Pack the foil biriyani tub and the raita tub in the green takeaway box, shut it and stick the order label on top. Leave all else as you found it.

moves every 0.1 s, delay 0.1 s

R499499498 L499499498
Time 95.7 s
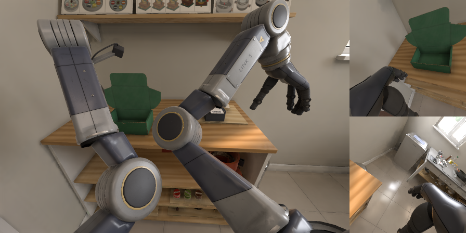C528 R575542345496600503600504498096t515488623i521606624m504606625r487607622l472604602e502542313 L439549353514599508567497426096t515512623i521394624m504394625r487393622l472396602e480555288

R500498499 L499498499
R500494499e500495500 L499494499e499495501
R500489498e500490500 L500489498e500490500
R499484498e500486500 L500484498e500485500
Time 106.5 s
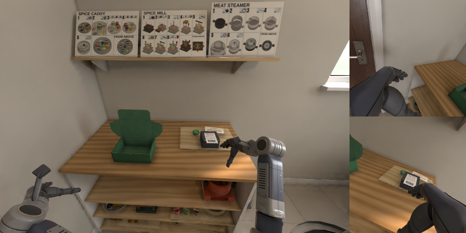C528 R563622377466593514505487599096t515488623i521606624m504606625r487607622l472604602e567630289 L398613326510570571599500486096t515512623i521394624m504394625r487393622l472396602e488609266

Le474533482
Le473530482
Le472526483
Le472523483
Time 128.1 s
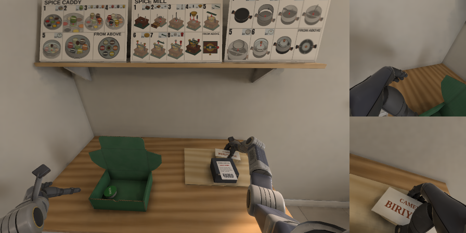C528 R584658414467594507519500598063t517505624i521584625m504583625r487582621l473590609e571611311 L399613325510570571599500486096t515512623i521394624m504394625r487393622l472396602e453637244

R498487498
R493476497
R486467495t496518499r501497500e500504497
R476461491500499500500
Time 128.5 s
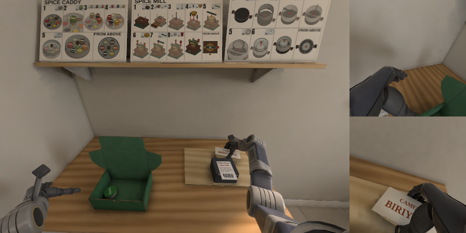C529 R582653413466594507519500598063t517505624i521584625m504582625r487582621l472589609e570611310 L399613325510570571599500486096t515512623i521394624m504394625r487393622l472396602e453637244

R469461486500498500500
R462465480500498500500
R458471475500498500500
R457478471499498500500
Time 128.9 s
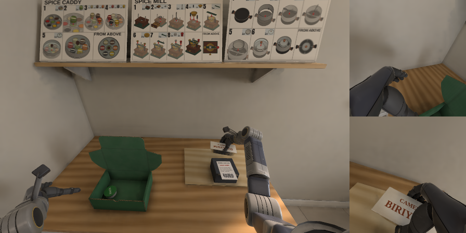C528 R567636406467594506517499599063t517505624i521584625m504582625r488581621l472589609e566619306 L399613325510570571599500486096t515512623i521394624m504394625r487393622l472396602e453637244

R457483467499497501500t495519499i500494500l501500500
R456488465
R456491464500498500500
R456492463500498500500
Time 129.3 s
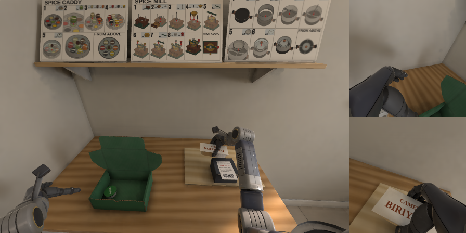C528 R551630394466594505515499599063t515505624i521584625m504582625r488582621l473590609e562625300 L399613325510570571599500486096t515512623i521394624m504394625r487393622l472396602e453637244

R456493463499498500500e489512483
R456494463499498500500e490511484
R456495463499498501500t498518499r500497500l501498501
R456496464499498500500
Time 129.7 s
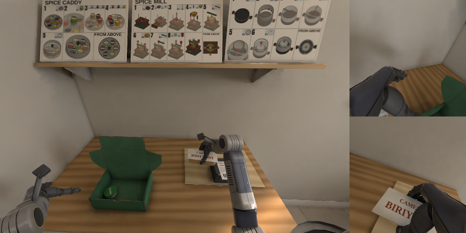C528 R532627378466594505512499599063t514505624i521584625m504583625r488582621l473591609e556631292 L399614326510570571599500486096t515512623i521394624m504394625r487393622l472396602e453637244

R455496466500498500500
R454498467500498500500
R453499468499498500500t499518500l500498501
R451501471499498500500
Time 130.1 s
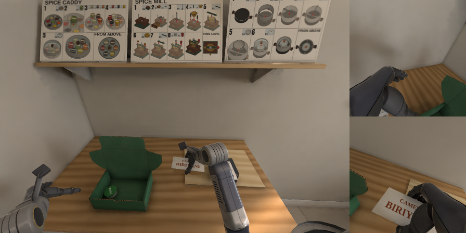C528 R512626363466594504510499599063t514505624i521584626m504583625r488582622l473590609e550635286 L399613326510570571599500486096t515512623i521394624m504394625r487393622l472396602e453637245

R450502475500498500500
R449504479500498500500
R448505483500498501500
R447506489500498501500e486493514
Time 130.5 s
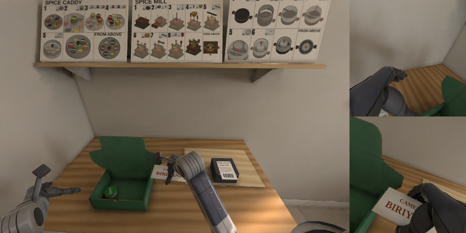C528 R490628352466594503507500600064t515505624i521584626m504583625r488582622l472590609e545635285 L399613326510570571599500486096t515512623i521394624m504394625r487393622l472396602e453637245

R446506494500498500500t500519499l501499500e484490519
R446507498
R446506501500499500500
R449506505
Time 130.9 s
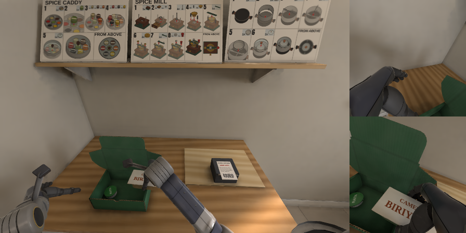C528 R463632349466594502505500600063t517505624i521584626m504583625r488582622l473589609e534630294 L399614326510570571599500486096t515512623i521394624m504394625r487393622l472396602e453637244

R455505507
R467503506t496518499
R479501505 L501499499
R491499503
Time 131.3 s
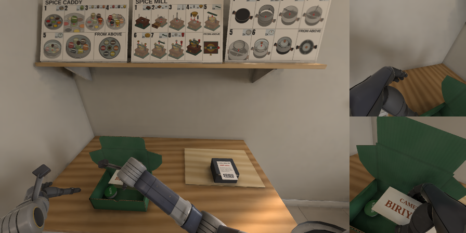C528 R446634351467594501504500600063t517505624i521584626m504582625r488582622l473589609e526625298 L399614326510570571599500486096t515512623i521394624m504394625r487393622l472396602e454637244

hold
hold
R502499499
hold
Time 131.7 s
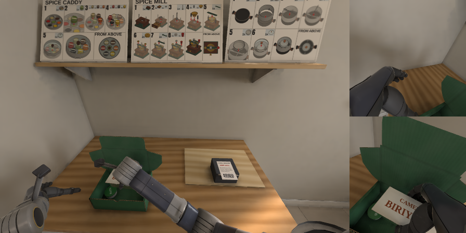C528 R443634352466594501504500600064t517505624i521584626m504582625r488582622l473589609e524624299 L399614326510570571599500486096t515512623i521394624m504394625r487393622l472396602e454637244

hold
R502499500
hold
hold
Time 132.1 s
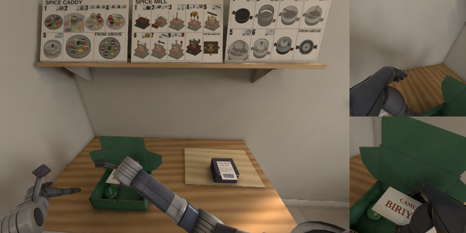C528 R444635353466594501504500600064t517505624i521584626m504582625r488582622l473589609e525624299 L399614326510570571599500486096t515512623i521394624m504394625r487393622l472396602e454637244

Rt495518499m501495500l500501500
hold
hold
R502504499500498500500
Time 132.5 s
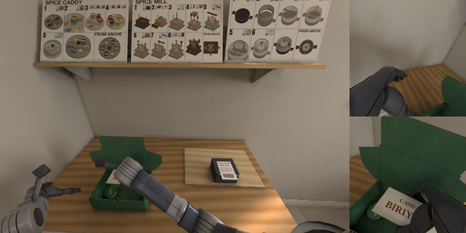C528 R444635353466594501504500600064t514505624i521584626m504583626r488582622l473591609e525624299 L399614326510570571599500486096t515512623i521394624m504394625r487393622l472396602e454637244

R503511499500497500500
R503521499500496500500t499518500m500494499l500498501
R503529500500496500500
R503534500t500518500
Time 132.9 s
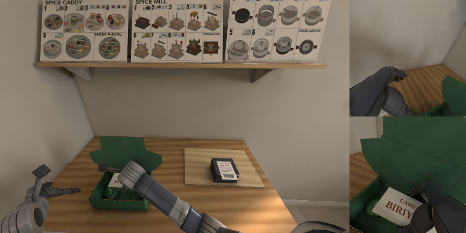C528 R444644353466594499499500600064t514505624i521584626m504583626r488583622l473591609e528628295 L399614326510570571599500486096t515512623i521394624m504394625r487393622l472396602e454637244

R502534499e510508492
R501529499
R501521499
R501512499
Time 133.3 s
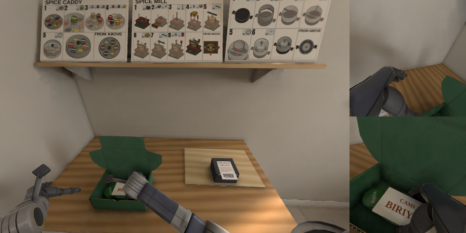C528 R445656353466594499498500600064t514505625i521584626m504583626r488583622l473590609e531630293 L399613326510570571599500486096t515512623i521394624m504394625r487393622l472396602e454637245

R501507499500499500500t500513500i500495500m500495499r500497500
R500502499t500505500i500498500m500498500r500499500l500499500
Rt500499500i500501500m500501500r500501500l500501500
Rt499498500i500502500m500502500r500502500l500502499
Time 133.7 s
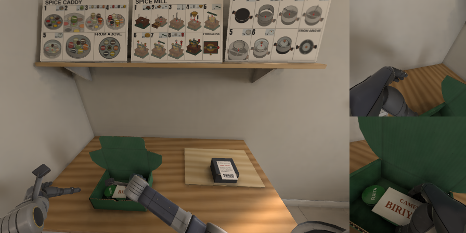C528 R445659353466594499497500600066t515503624i521585626m504584626r488583622l473590609e532631292 L399613326510570571599500486096t515512623i521394624m504394625r487393622l472396602e454637245

Rt500498500i500503500m500504500r500504500l500504499
Rt500497500i500504500m500504500r500505500l500504498
Rt500492500i500511500m500512500r500512500l500506498
Rt500491500i500509500
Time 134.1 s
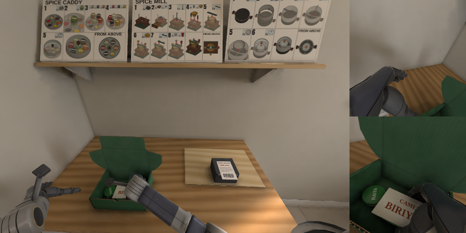C528 R444659353466594499497500600074t515500624i521589626m504588626r488588622l473594607e532631292 L399613326510570571599500486096t515512623i521394624m504394625r487393622l472396602e454637245

Rt500496500m500507499
Rt501502500
R501500499
Rt500502500
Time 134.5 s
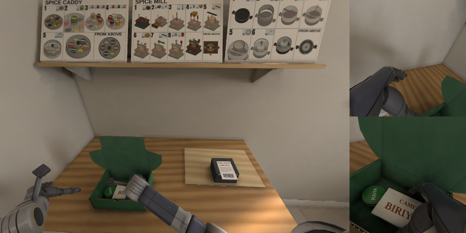C528 R445659353466594499498500600086t515496625i521597626m504597625r487597622l473598606e532631292 L399613326510570571599500486096t515512623i521394624m504394625r487393622l472396602e454637245

Rt500501500
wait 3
R501493499 L496499505502499500500t500492501i500508501m500508500r500508500l500506503
R501486499 L491500512505498500500t500489501i500512501m500512500r500512500l500509505
R500473500 L484500522510497499500t500488501i500513501m500512500r500512500
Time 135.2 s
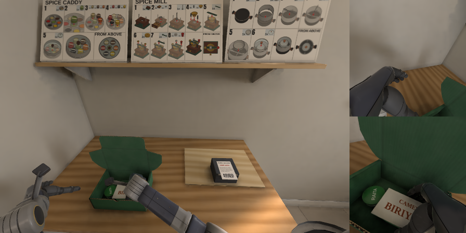C528 R445656353466594499498500600085t515497625i521597626m504597625r487597622l473598606e531630292 L397613329509567574599500487089t515505624i521402626m504401625r488400622l472401605e453637246

R500462499 L477500531515495499500t500488500i500511500m500512500r500512500l501506503
R499452498 L471501539520493499500t500488500i500511500m500512500r500512500l501509503
R497445496501501501500t500503500i500497500m500496500r500497500l499499501 L468501543523492499500t500488500i500511500m500512500r500512500l501510502
R494442493501503503500t500511500i500489500m500488500r500489500l500493503 L470500541522493499500t500495500i500501500m500501500r500506500l500508501
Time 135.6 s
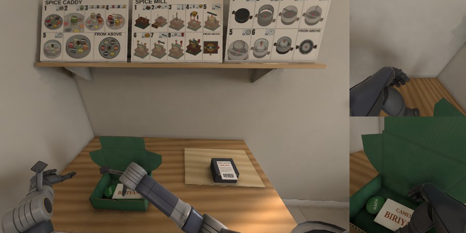C528 R444639352466594499498500600085t515497625i521597626m504597625r488597622l473598606e528627296 L386613343504548587600501495063t515492624i521415626m504414625r488414622l473410609e453636248

R492441491502506505500t500511500i500489500m500488500l500491503e481479517 L474500535518494499500t501483498i500507499m500504499r500505500l500506500
R492441493503509508500t500510500i500490500m500488500r500489500l500489503e480478516 L481500525512495500500t500501500i500501500m500501500r500502500
R491441495504511510500t500509500i500496500m500495500r500496500l500495501 L489499516507497500500t500488498i500509499m500506499
R491441498504514512500t500503500i500496500m500495500r500495500l499499499 L495498507t499505500i500500501m500503500
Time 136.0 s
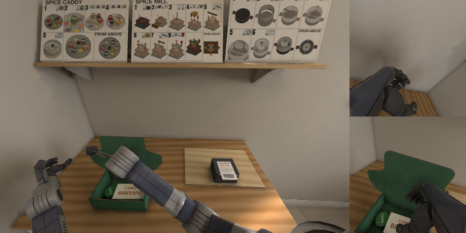C528 R440610350455589509512496599058t515510625i521584626m504582625r488584622l473583611e518617304 L375613358498527596600500503048t515483624i521421625m504419625r488420622l473418609e452632257

R490442503505515513500t500503500i500496500r500496500l499503498 Lt500503500
R488445509505517514500t500498500i500500499m501500500l499502498 Li500497500m500500501
R487448514506518516500t500504500i500498500m500499500l499499498
R487454522506519517500t500502500l499504498e480472506
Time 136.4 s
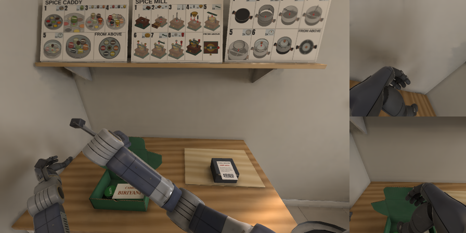C528 R434588353443578526534494594054t515512625i521581625m504580625r488580622l473583610e509608306 L374613359497526597600500503050t515485624i521421626m504421625r488420622l473418609e452631257

R487461530506520517500t500505499i500496500m500498500l499499499
R488469538506518515500t500500499i500499500m500499500l500499500
R488478542505514513500t500499500
R492487536504509508500
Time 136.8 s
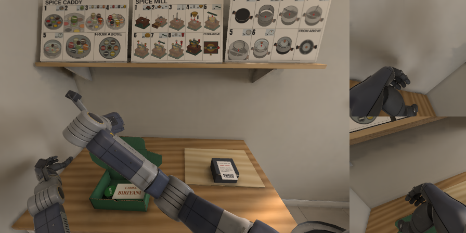C528 R428571369437561548560498580049t515515624i521579625m504579625r488580622l472582609e500596308 L374613359497526597600500503050t515486624i521421625m504421626r488420622l473418609e452631257

R496494526502504504500 L501499499
R499498513
hold
hold
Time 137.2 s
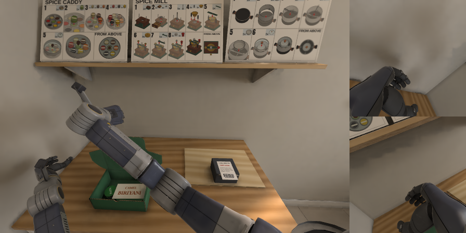C528 R426569378437556553564500576051t515514625i521579626m504579625r488580622l473582609e498590309 L374613359497526597600500503050t515486624i521421625m504421626r488420622l473418609e452631257

R501499499
hold
hold
L502499499
hold
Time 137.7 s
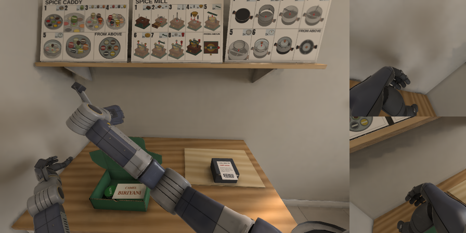C528 R426569379437556553564500577051t515514625i521579626m504579625r488580622l473582609e498590309 L374613359497526597600500503050t515486624i521421625m504421626r488420622l473418609e452631257

hold
hold
B500503497
B499511490
B499522480
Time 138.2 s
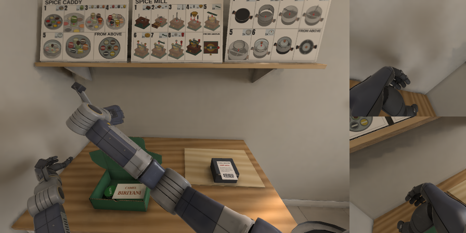C528 R425569379437556553564500577051t515514625i521579626m504579625r488580622l473582609e498590309 L374613359497526597600500503050t515486624i521421625m504421626r488420622l473418609e452631257

L498499497 B499533469
B499543461
B499551454
B500556449
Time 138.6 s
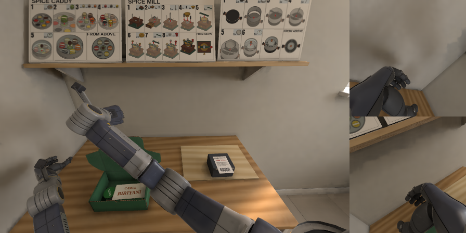C529 R425569378436556553564500577051t515514625i521579626m504579625r488580622l473582609e497590308 L374612358497526596600500503050t515486624i521421625m504421626r488420622l473418609e451631257

B500558447
B499557447
R502500500 B499554450
B500549454
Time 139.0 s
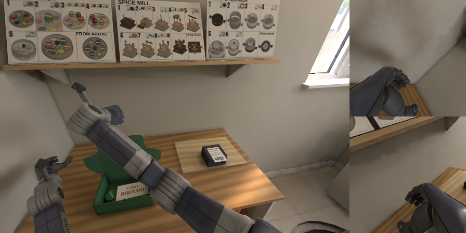C528 R426569379437556553564500577051t515514625i521579626m504579625r488580622l473582609e498590309 L375613359497526597600500503050t515486624i521421625m504421626r488420622l473418609e452631257

B500542461
B499533470
B499522479
B499511490
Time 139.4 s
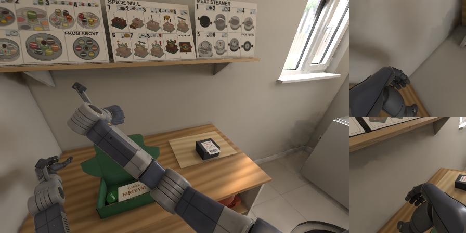C528 R426569379437556553564500577051t515514625i521579626m504579625r488580622l473582609e499590309 L375613359497526597600500503050t515486624i521421625m504421626r488420622l473418609e453631258

hold
hold
hold
hold
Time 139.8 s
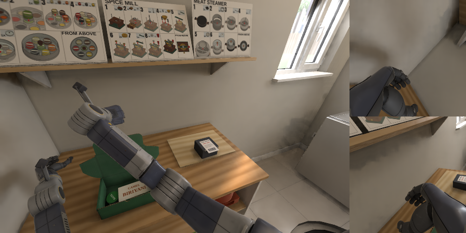C528 R426569379437556553564500576051t515514625i521579626m504579625r488580622l473582609e498590309 L375612359497526597600500503050t515486624i521421625m504421626r488420622l473418609e452631257

hold
hold
hold
hold
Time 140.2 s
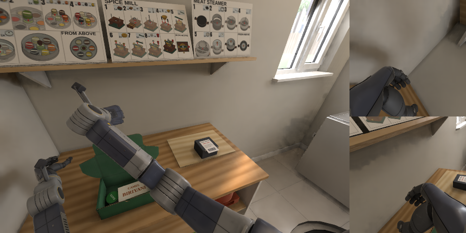C528 R426569379437556553564500577051t515514625i521579626m504579625r488580622l473582609e498590309 L375613359497526597600500503050t515486624i521421625m504421626r488420622l473418609e452632257

R502507500 L503506499
R502517500 L505514500
R501526501 L509519501
R501530501 L513522502
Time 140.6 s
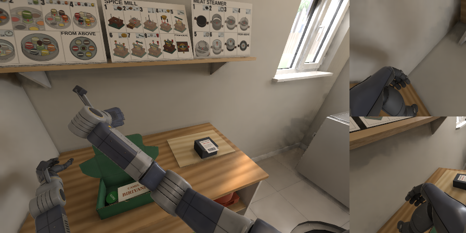C528 R426573379437556553564500577051t515514625i521579626m504579625r488580622l473582609e499592308 L375616359497526597600500503050t515486624i521421625m504421626r488420622l473418609e453632256

R504526495 L512517502
R507518486 L510510501
R509511478501500501500 L506505500
R511507473
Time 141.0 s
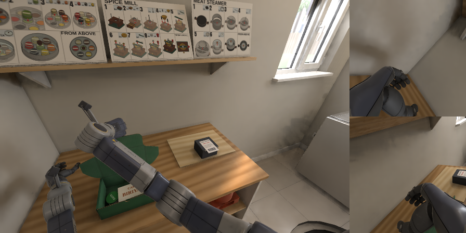C528 R427584376437556553564500577051t515514625i521579626m504579625r488580622l473582609e502601306 L380623360497526597600500503050t515486624i521421625m504421626r488420622l473418609e456633253

R512506471501500502500
R511507471502500503500
R512509473504500505500l498500500
R511513475507500509500l497499500e520527489
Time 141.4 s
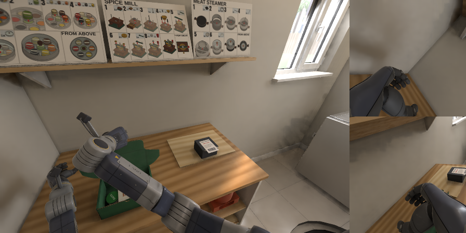C528 R431586365435553555564500577051t515514625i521579626m504579625r488580622l475582609e506610302 L380624360497526597600500503050t515486624i521421625m504421626r488420622l473418609e456633253

R511517479509500512500l496499500 L501499499
R511522482510500514500
R509530488509500513500l494500501
R506532494508499512500
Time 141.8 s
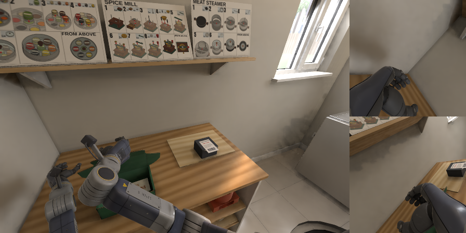C528 R436591355429535561564499576051t515514625i521579626m504579625r488580622l475582609e515622297 L380623360497526597600500503050t515486624i521421625m504421626r488420622l473418609e455633254

R504529497506499509500l497500500
R501528500l500499500
R499521502l502500500
R499513504
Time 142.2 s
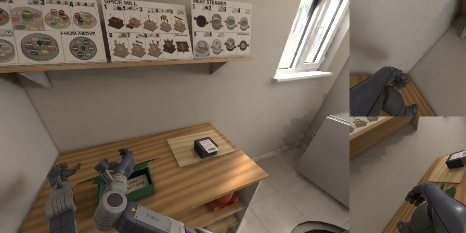C528 R437603353425522562564500577051t515514625i521579626m504579625r488580622l470581609e524630289 L380624360497526597600500503050t515486624i521421625m504421626r488420622l473418609e456633253

R500502502
R502490501499500500500l501500500
R505476504498500498500
R509467509497500496500
